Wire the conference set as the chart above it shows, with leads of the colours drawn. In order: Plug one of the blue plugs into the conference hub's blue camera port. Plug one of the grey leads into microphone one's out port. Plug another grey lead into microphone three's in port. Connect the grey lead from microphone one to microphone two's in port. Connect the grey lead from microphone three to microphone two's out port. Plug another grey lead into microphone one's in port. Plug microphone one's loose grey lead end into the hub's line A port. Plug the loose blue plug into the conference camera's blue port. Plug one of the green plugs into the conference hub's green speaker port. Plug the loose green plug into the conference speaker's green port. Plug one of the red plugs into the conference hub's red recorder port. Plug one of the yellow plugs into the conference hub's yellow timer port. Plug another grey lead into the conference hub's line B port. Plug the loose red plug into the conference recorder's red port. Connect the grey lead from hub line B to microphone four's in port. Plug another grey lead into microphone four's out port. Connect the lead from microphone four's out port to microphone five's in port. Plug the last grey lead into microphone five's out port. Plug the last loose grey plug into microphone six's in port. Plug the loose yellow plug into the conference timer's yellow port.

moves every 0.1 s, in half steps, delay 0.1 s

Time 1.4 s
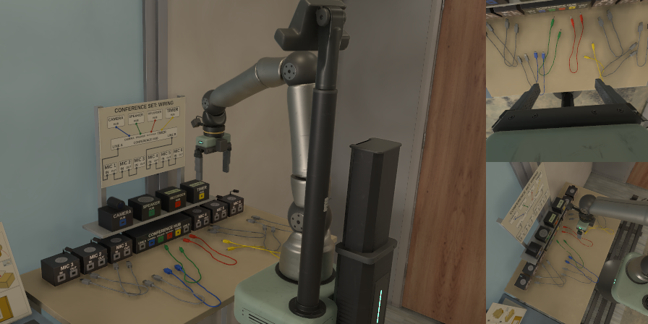C516 R480626643500600500565500576110e538534582

R519440483506502508500
R521428481507502510500
R525422480507502510500
R525424480507500510500
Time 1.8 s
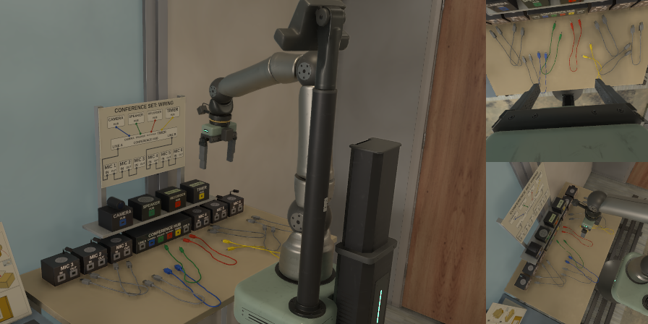C516 R484613640494600505566500575110e548533573

R519436483506500508500
R515452487506502506500
R508476494
hold
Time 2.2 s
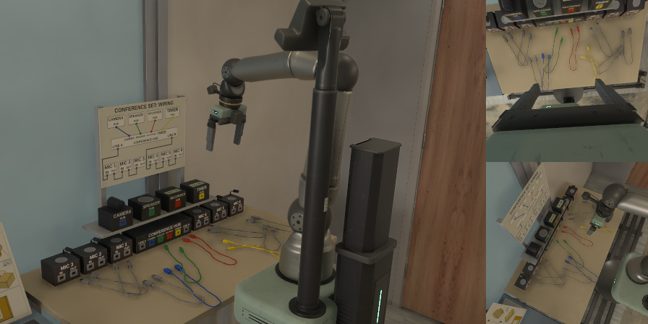C516 R488599636488599511567500575110e558533565

R500500500
hold
hold
R499506501
R500514500e500514500
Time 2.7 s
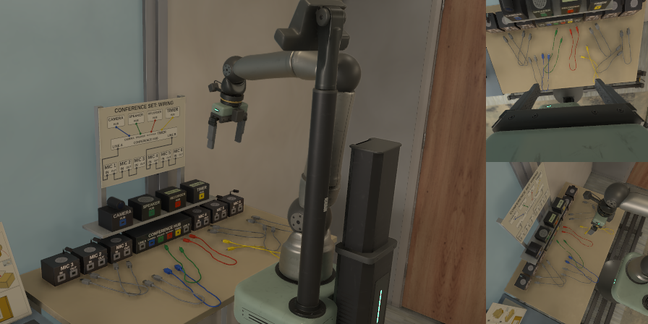C516 R489598635488599511567500575110e559533564

R500524500e501528499
R500532500e501538499
R500542500e500540500
R500550500e500540500
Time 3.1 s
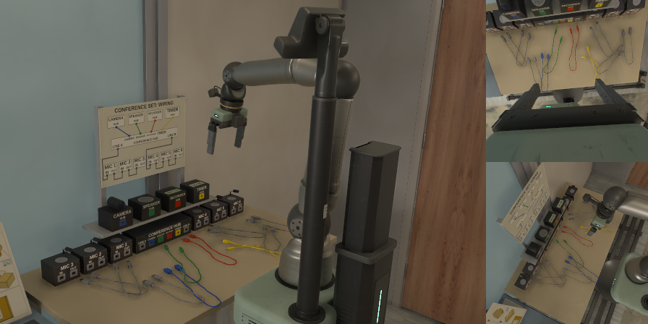C516 R489603635488599511567500575110e559539564

R500550500e500540500
R500544500e500540500
R500540500e501540499
R500540500e501540499
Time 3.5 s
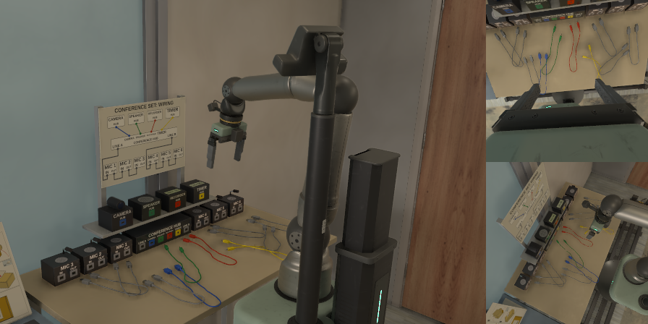C516 R489614635488599511567500575110e558548564

R500538500e501540499
R500538500e500540500
R500540500e500540500
R500540500e500540500
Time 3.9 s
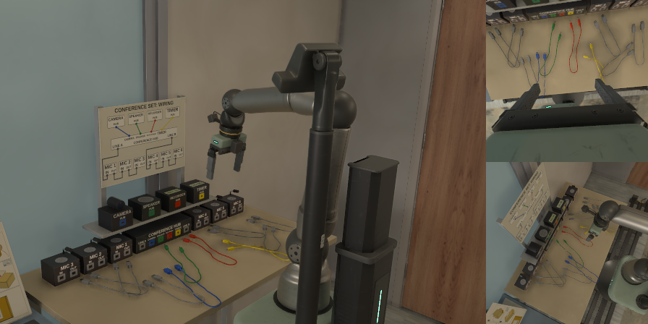C516 R489623635488599511567500575110e558557564

R500540500e500540500
R500538500e500540500
R500538500e500540500
R500540500e500540500
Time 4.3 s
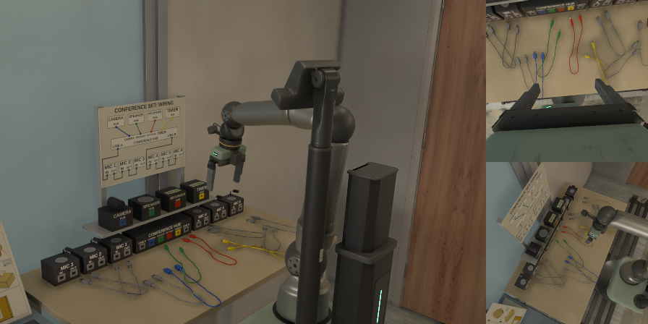C516 R489632635488599511567500575110e558566564

R500540500e500540500
R500538500e500540500
R500540500e500540500
R500540500e500540500
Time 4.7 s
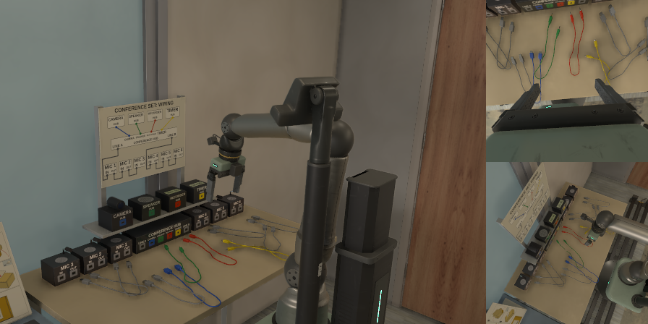C516 R489641635488599511567500575110e558575564

R500540500e500540500
R500538500e501540499
R500536500e501540499
R500530500e501540499
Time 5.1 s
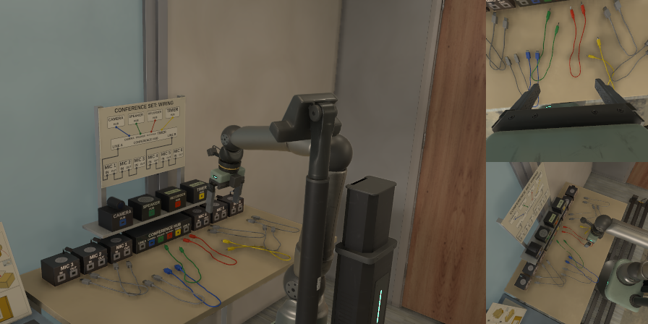C516 R489650635488599511567500575110e558584564

R500520500e501532499
R500510500e501516499
hold
hold
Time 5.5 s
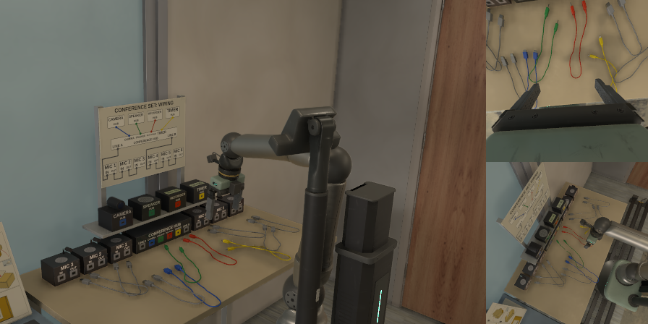C516 R489655635488599511567500575110e559590564

R488502489503500503460
R471506478504500507460
R453528471507500510460
R437554473510502512500
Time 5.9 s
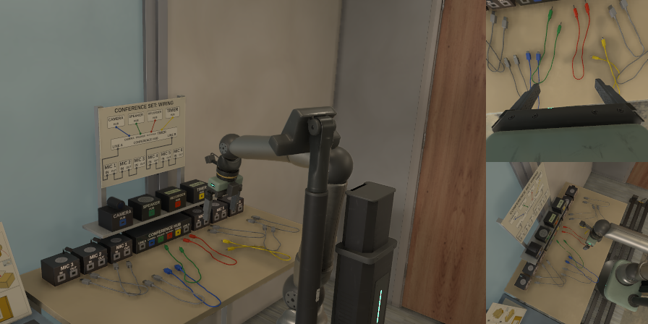C516 R486655633486598513567500575110e559590563

R430566472512502514500
R429568473513502515460
R429568471513502515460
R429568471513502515460
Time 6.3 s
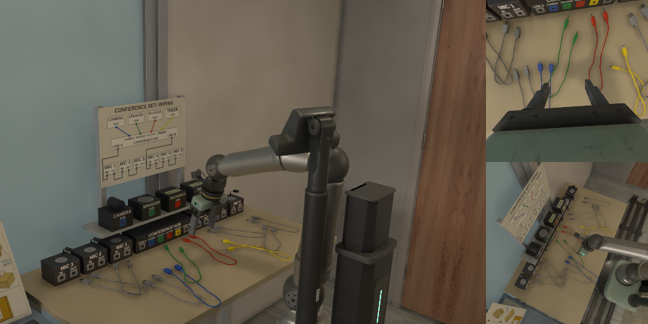C516 R471668627477595522568500574070e557590564

R429566473513504515484
R431564473513504515500
R439558475510502512500
R453546480507500510500
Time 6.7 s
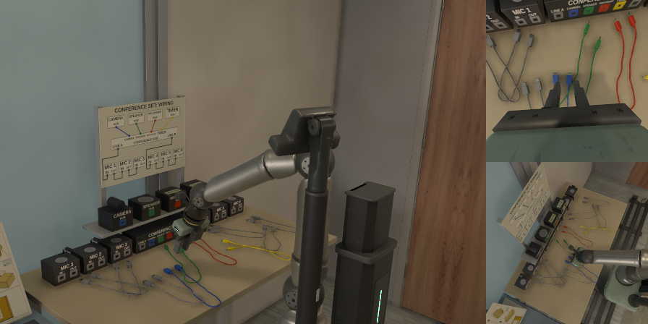C516 R455683621468589532570500572025e548589569

R474524489
R491508497
hold
R500500500
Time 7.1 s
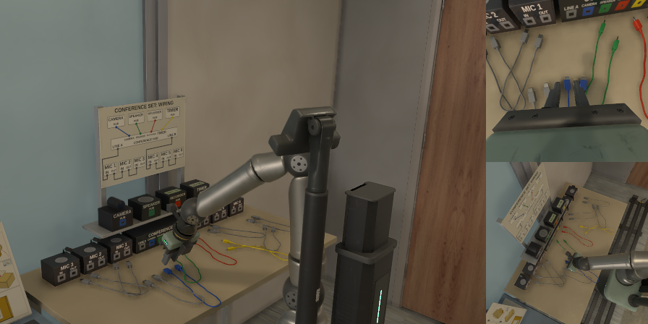C516 R449689619464587535570500572025e542589573

R500502500
R500518500
R500536500501498499500
R500538500
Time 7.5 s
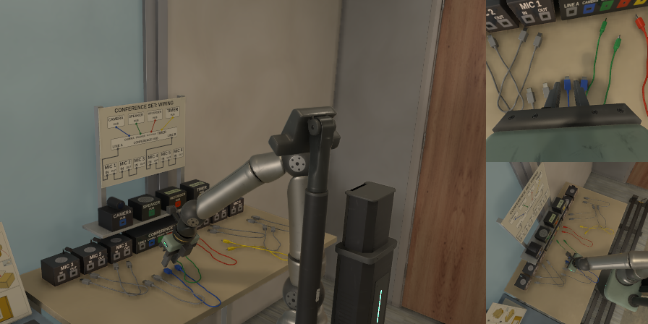C516 R448692619464587535570500572025e541590573

R500530500
R500518500
hold
hold
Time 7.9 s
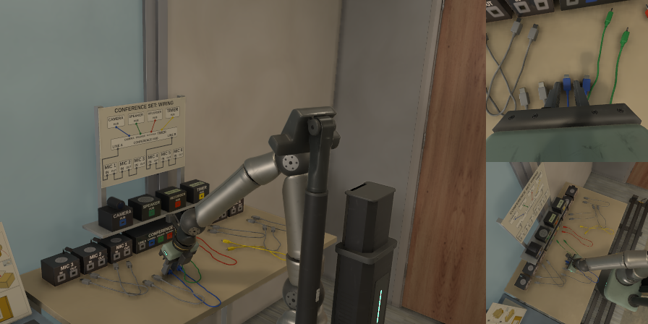C516 R448698619464587535569499572025e537590576

R500498500500500500475
hold
hold
hold
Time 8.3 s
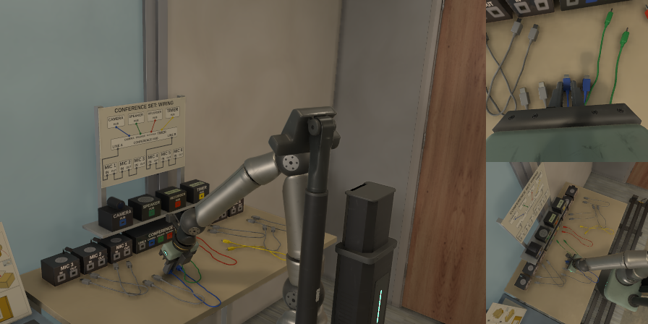C516 R448697619464587535569499572014e537590576

R500498503
R500482508
R499466521
R489472550500498500500
R476488577500496500500
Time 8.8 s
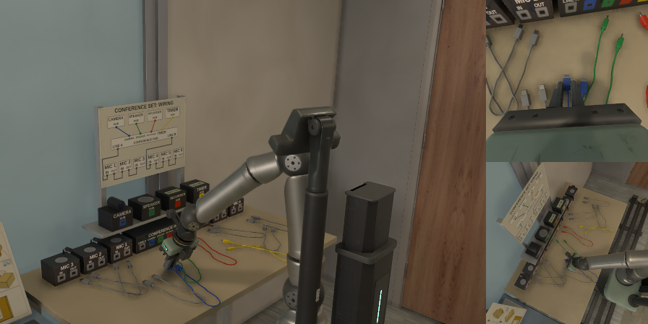C516 R448693621464586535569500572014e539590575

R471496588500496500500
R470498590500496500500
R467500590500496500500
R465502586501496501500
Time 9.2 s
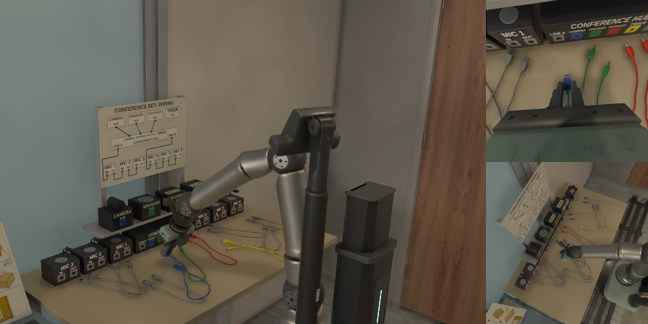C516 R443692639463587533567500574014e531592584

R466506567
R467510546501498501500
R479506525
hold
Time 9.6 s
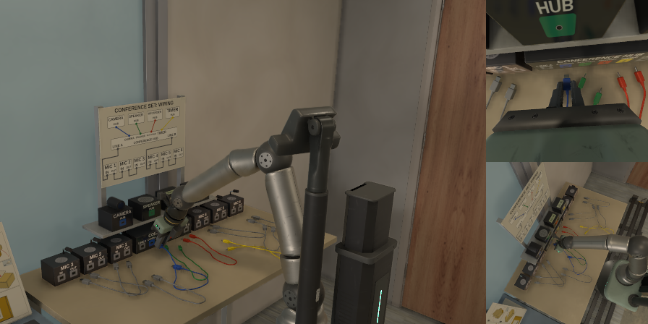C516 R435693654462587533565500576014e524596595

R500498500500500500500
hold
hold
R496500502
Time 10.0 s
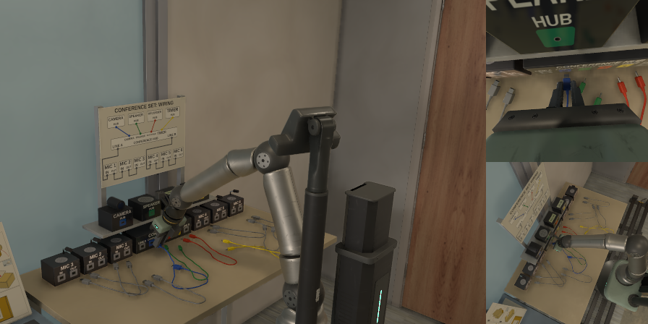C516 R435693656462587533565500576014e523596596

R490500504
R489500506
R490500507
R492502509
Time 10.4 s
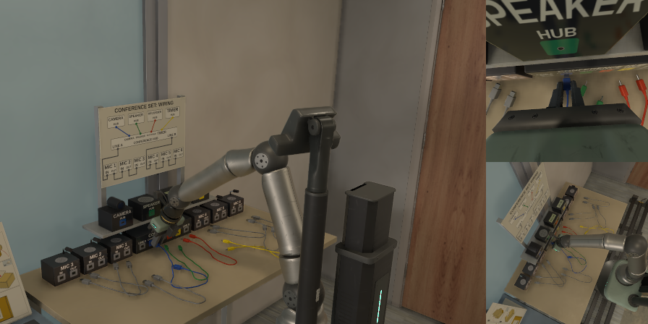C516 R433693657462587533565500576014e522597596

R490502510500500503500
R485502513503500506500
R479502519506500506500
R475502523506500506500
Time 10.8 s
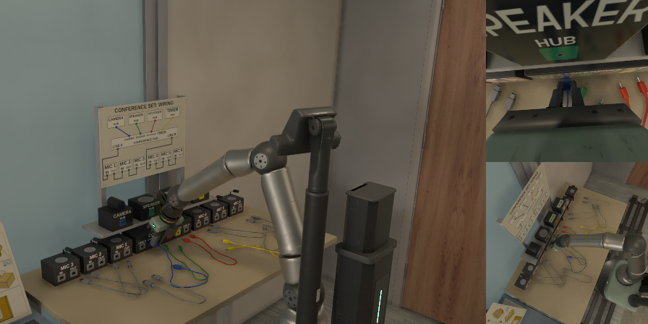C516 R432693657462587533565500576014e521597598

R475502523506500508500
hold
hold
R490500510502500504500
R500500500500500503500
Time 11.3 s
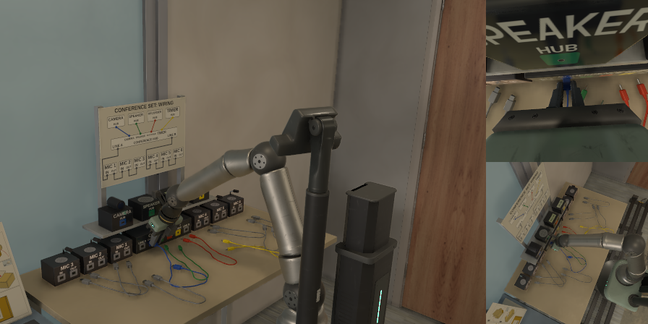C516 R431693658462587533565500576014e520598598

R503500497501500501500
hold
hold
R500500500
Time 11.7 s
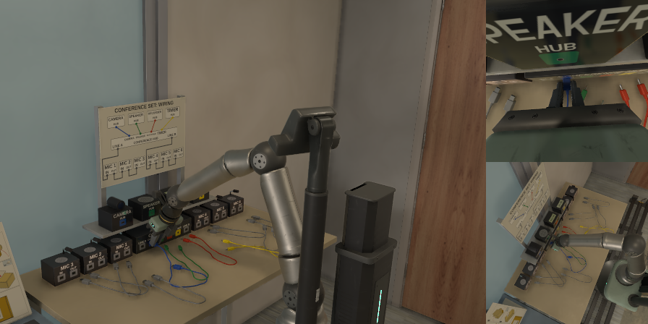C516 R431693658461586533565500576014e521597598

hold
hold
hold
R500500500500500500511
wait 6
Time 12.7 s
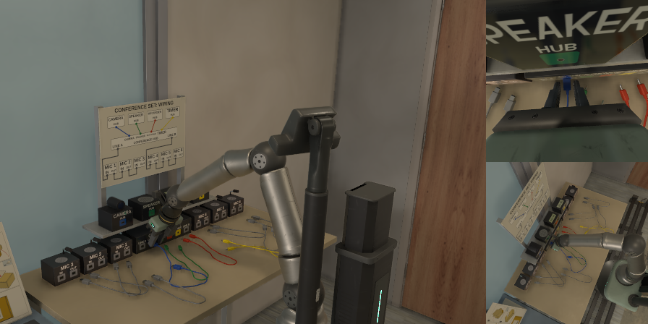C516 R431693658462586533565500576025e521597598

hold
R508498494500502500500
R525490480500506500500
R525484463500512500500
R500486445499520499500
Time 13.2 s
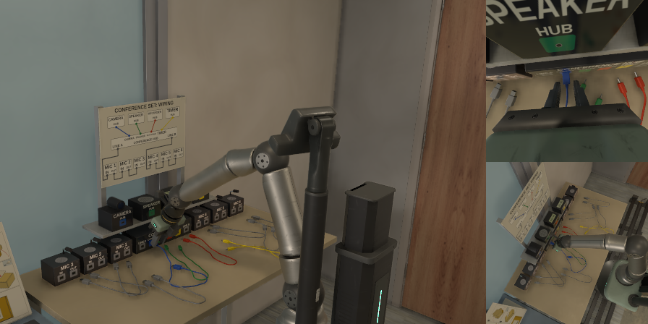C516 R435692655463586534567500574025e523596595

R471492434499528499500
R456494430500530500500
R447498431500532500500
R446498432500532500500
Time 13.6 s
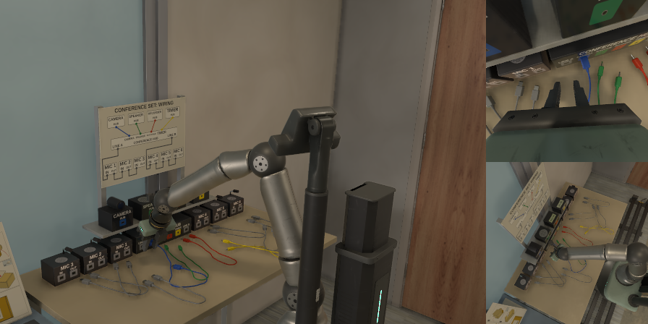C516 R428690640471587540581500559025e519595587

R450498436500528500500
R458496446500520500500
R471498461500514500500
R487500482
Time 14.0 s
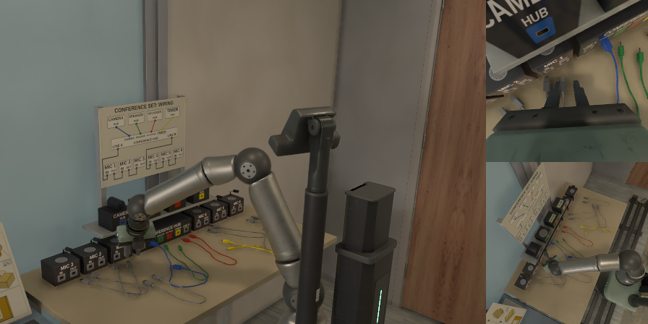C516 R417689628479587545591500542025e510598582

hold
hold
hold
R500520500500502500500
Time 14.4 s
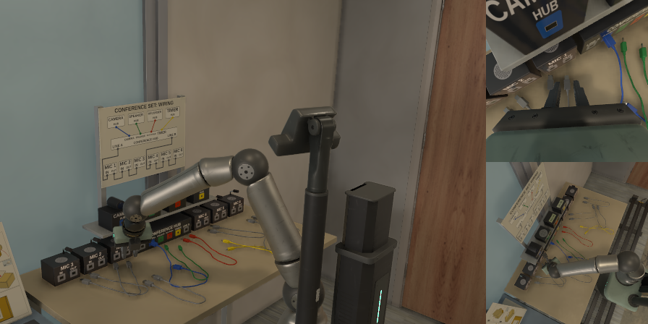C516 R416689626480587546591500541025e508599582

R500538500
R497538500
R499528501
R501518501
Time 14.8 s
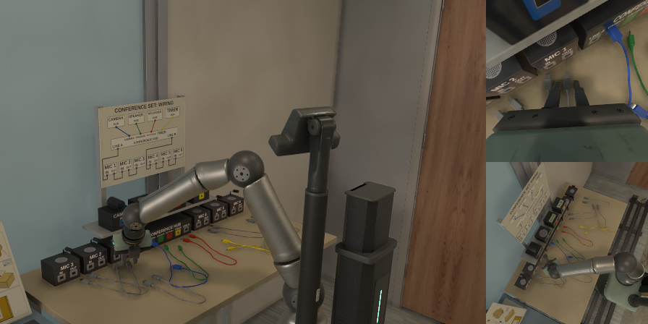C516 R416696626480587546592500540025e505600582

hold
hold
hold
R500500500500500500475
hold
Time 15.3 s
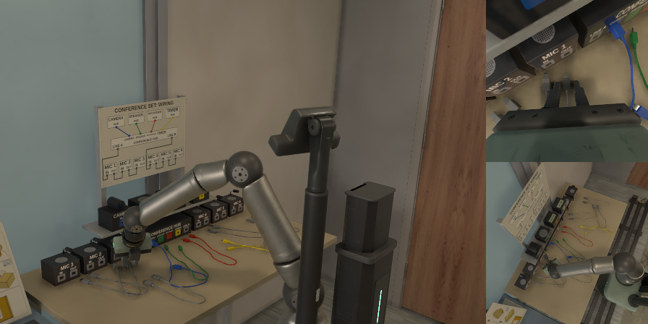C516 R416698626480587546592500540025e504601582

hold
hold
R500498500
R504484501500492500500
R511470503500484500500
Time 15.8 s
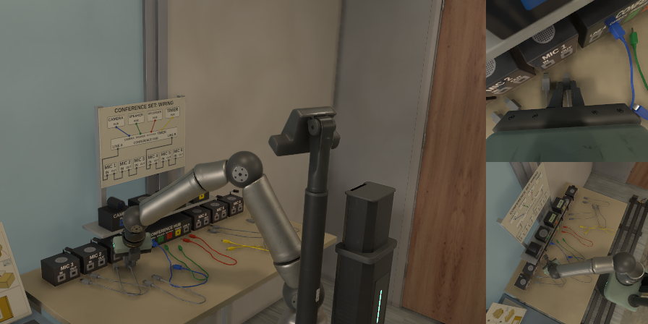C516 R416697626480587546591500541014e504601582

R516472510500474500500
R512484517500466500500
R510492524500464500500
R508500527500464500500
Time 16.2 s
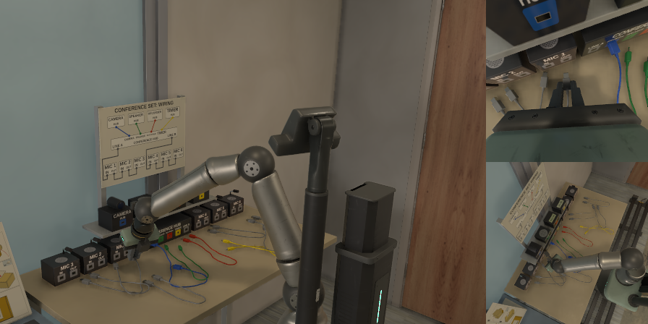C516 R419692629470587540580500559014e512597584

R498504528499468501500
R488510524499474501500
R489508514500486500500
hold
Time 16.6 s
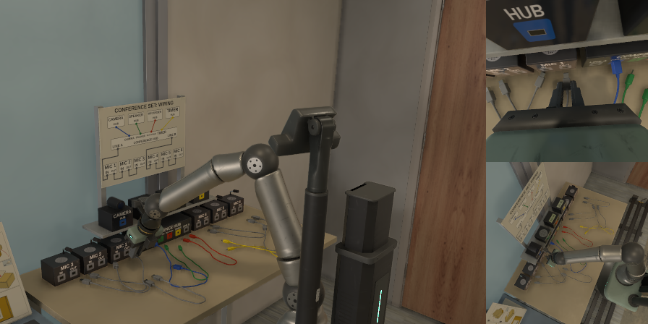C516 R418693635462587533566500576014e515597589

hold
hold
hold
R496498504
R492498506
